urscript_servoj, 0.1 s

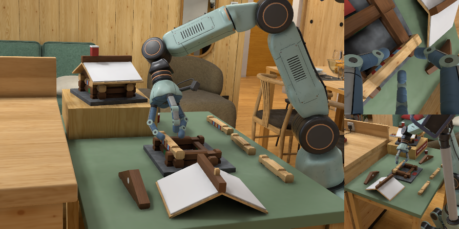R joints 9 7 98 37 82 -61, 433 82 87, -16 60 -78, 79 55 26, 47, tips 0 -31 147, 28 16 147, -26 16 147. Torso joints 14. Base. Camera 581 1200 426, -12 -96 -25, -99 11 6
servoj([0.1650, 0.1186, 1.7023, 0.6528, 1.4362, -1.0725])
rq_move(171)
set_thumb([0.000, -0.031, 0.147])
set_index([0.028, 0.016, 0.147])
set_middle([-0.026, 0.016, 0.147])
set_torso([0.014])
set_base([0.000, 0.000, 0.0000])

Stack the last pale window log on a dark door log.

servoj([0.1545, 0.0245, 1.7870, 0.6532, 1.4212, -1.0800])
rq_move(172)
set_thumb([0.000, -0.032, 0.147])
set_index([0.027, 0.016, 0.147])
set_base([0.000, 0.000, 0.0001])
